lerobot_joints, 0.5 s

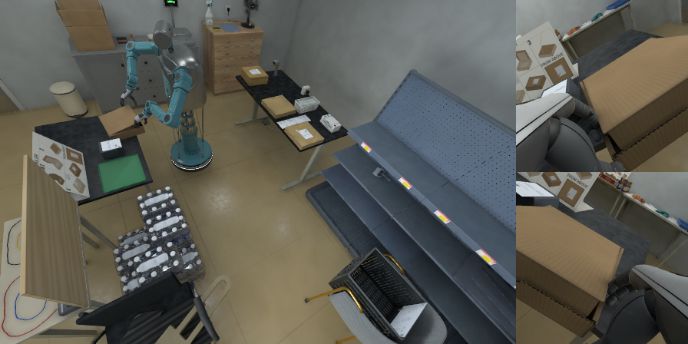R joints 77 49 -112 113 24 -45 95, 436 -157 842, -9 23 -97, 99 11 -7, 71, tips 15 4 125, 21 90 125, 4 90 125. L joints 47 42 -83 120 9 -73 98, 404 112 840, 2 -23 -97, -99 -15 1, 40, tips 15 -19 124, 21 -73 126, 4 -75 125. Torso joints 350. Base. Camera 428 1678 2104, -42 -46 -78, -85 50 16
{"right_j1.pos": 77.4, "right_j2.pos": 49.3, "right_j3.pos": -112.3, "right_j4.pos": 113.4, "right_j5.pos": 24.3, "right_j6.pos": -44.7, "right_j7.pos": 95.3, "right_grip.pos": 74, "right_thumb_x.pos": 15.4, "right_thumb_y.pos": 3.7, "right_thumb_z.pos": 124.6, "right_index_x.pos": 21.2, "right_index_y.pos": 89.5, "right_index_z.pos": 125.1, "right_middle_x.pos": 4.5, "right_middle_y.pos": 90.2, "right_middle_z.pos": 125.2, "left_j1.pos": 46.7, "left_j2.pos": 42.1, "left_j3.pos": -83.0, "left_j4.pos": 120.3, "left_j5.pos": 8.9, "left_j6.pos": -73.4, "left_j7.pos": 98.0, "left_grip.pos": 42, "left_thumb_x.pos": 15.4, "left_thumb_y.pos": -18.8, "left_thumb_z.pos": 124.0, "left_index_x.pos": 21.0, "left_index_y.pos": -72.9, "left_index_z.pos": 125.7, "left_middle_x.pos": 4.3, "left_middle_y.pos": -74.5, "left_middle_z.pos": 124.9, "t1.pos": 350.2, "forward.pos": 0.0, "left.pos": 0.0, "turn_left.pos": 0.0}

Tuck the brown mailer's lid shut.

{"right_j1.pos": 79.0, "right_j2.pos": 52.0, "right_j3.pos": -113.5, "right_j4.pos": 113.7, "right_j5.pos": 26.5, "right_j6.pos": -40.0, "right_j7.pos": 90.8, "right_grip.pos": 77, "right_thumb_x.pos": 15.4, "right_thumb_y.pos": 1.7, "right_thumb_z.pos": 124.6, "right_index_x.pos": 30.2, "right_index_y.pos": 90.5, "right_index_z.pos": 126.1, "right_middle_x.pos": 4.4, "right_middle_y.pos": 92.2, "right_middle_z.pos": 125.2, "left_j1.pos": 47.3, "left_j2.pos": 46.2, "left_j3.pos": -83.1, "left_j4.pos": 122.5, "left_j5.pos": 10.6, "left_j6.pos": -70.1, "left_j7.pos": 94.5, "left_grip.pos": 33, "left_thumb_x.pos": 15.4, "left_thumb_y.pos": -22.3, "left_thumb_z.pos": 124.0, "left_index_x.pos": 22.5, "left_index_y.pos": -68.5, "left_index_z.pos": 125.4, "left_middle_x.pos": 4.3, "left_middle_y.pos": -71.0, "left_middle_z.pos": 124.9, "t1.pos": 350.3, "forward.pos": -0.2, "left.pos": 0.0, "turn_left.pos": 0.0}
